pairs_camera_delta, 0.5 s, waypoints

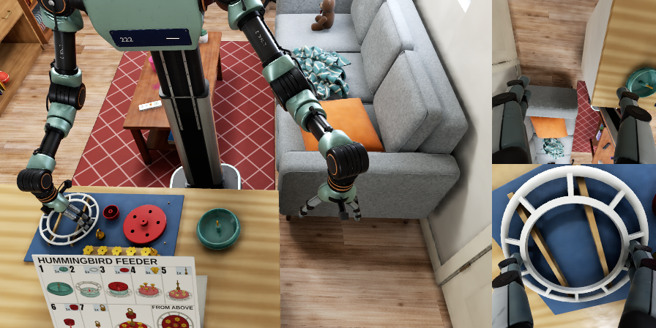R -624 189 1231, 3 59 80, 94 26 -23, 126, tips 0 -84 140, 12 83 141, -12 83 141. L 225 132 941, 3 59 80, -100 2 3, 126, tips 0 75 145, 12 -74 147, -12 -74 147. Base. Camera 1111, -3 -60 -80

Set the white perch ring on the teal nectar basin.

R: position x=+4 y=-11 z=-11 rotation rx=-0.4 ry=+0.1 rz=+0.3 thumb thumb_x=+0 thumb_y=+14 thumb_z=+6 index index_x=+0 index_y=-12 index_z=+5 middle middle_x=+0 middle_y=-12 middle_z=+5 | L: position x=-1 y=+0 z=+0 rotation rx=+0.2 ry=-0.2 rz=-0.1 | base forward=+0 left=+0 turn_left=+0.0
